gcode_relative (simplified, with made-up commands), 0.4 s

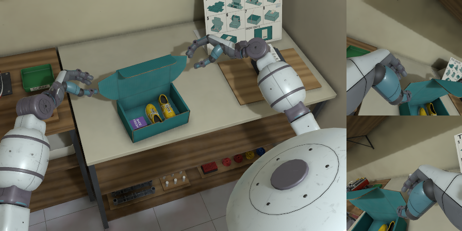R 903 -217 1004, -1 84 -54, 99 8 10, 44, tips 21 26 153, 30 90 155, 5 90 155. L 878 207 1012, 7 -86 -50, -99 -11 5, 44, tips 21 -26 153, 30 -90 154, 6 -90 154. Base. Camera -12 283 1995, 54 -26 -80, -35 -94 7

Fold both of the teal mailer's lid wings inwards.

T1 G91 G1 X14.7 Y1.1 Z4.4 A2.2 B7.7 C1.1 S44.1
T2 G91 G1 X0.0 Y0.0 Z0.0 A0.0 B0.0 C0.0 S44.3
